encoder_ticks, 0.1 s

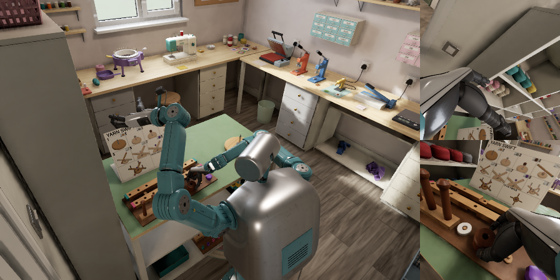R joints 107 11 -99 104 50 -57 102, 513 122 40, -10 40 -91, 97 24 0, 29, tips 15 15 124, 15 76 125, 6 43 72. L joints 24 139 42 90 -97 87 -22, 476 414 630, 100 5 -7, 7 -94 34, 96, tips 15 12 123, 21 -106 124, 4 -106 125. Torso joints 157. Base. Camera -365 627 1120, 65 -46 -60, -55 -83 3
3265,2176,924,3232,2617,1402,3206,29,15,15,124,15,76,125,6,43,72,2323,3627,2531,3075,942,3035,1802,96,15,12,123,21,-106,124,4,-106,125,157,0,0,2048

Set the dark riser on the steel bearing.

3289,2177,924,3236,2641,1402,3206,14,16,36,120,17,56,121,6,43,69,2324,3627,2531,3074,942,3035,1801,96,15,12,123,21,-106,124,4,-106,125,157,0,0,2048
